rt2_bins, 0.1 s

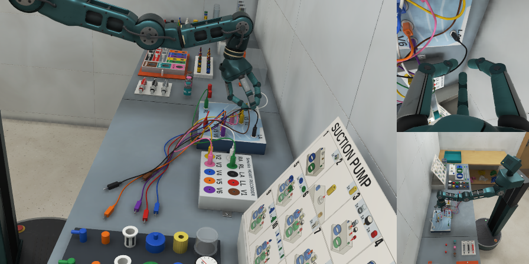R 710 -165 164, 43 -36 -83, 69 -46 56, 23, tips 0 -20 153, 17 10 152, -17 10 152. Base. Camera 242 -1289 705, 23 85 -48, 97 -22 9

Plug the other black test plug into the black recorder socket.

0 125 111 130 123 130 137 215 128 128 128 128 128 128 128 128 128 128 128 128
